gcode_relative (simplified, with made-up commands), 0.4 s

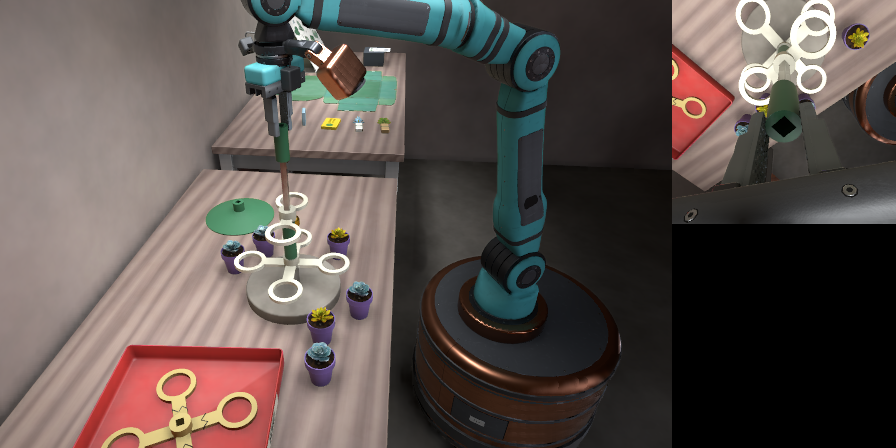R 701 80 412, 0 0 -100, -73 -69 0, 26. Base. Camera 779 913 747, -18 -81 -56, -97 22 -1

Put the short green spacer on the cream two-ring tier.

G91 G1 X0.0 Y-0.5 Z-26.1 A0.0 B0.0 C0.0 S20.5
